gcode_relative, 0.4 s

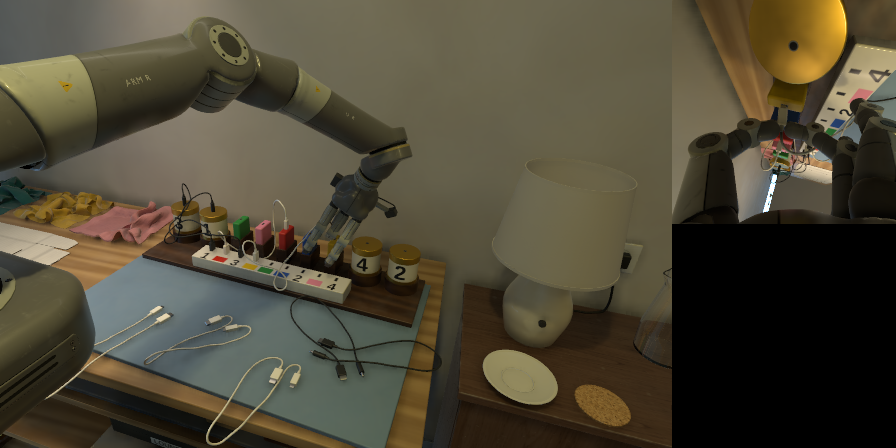R 794 -105 151, 19 47 -86, -97 -2 -22, 5, tips 0 -17 159, 30 95 176, 0 11 161, -30 95 177. Base. Camera -74 -423 627, 84 30 -45, 36 -93 4

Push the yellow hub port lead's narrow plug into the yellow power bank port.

G91 G1 X3.2 Y-2.2 Z-3.4 A-10.0 B1.1 C-2.4 S0.0
M100 (thumb) 0.0 4.5 -2.7
M100 (middle) 0.0 -8.2 -6.6
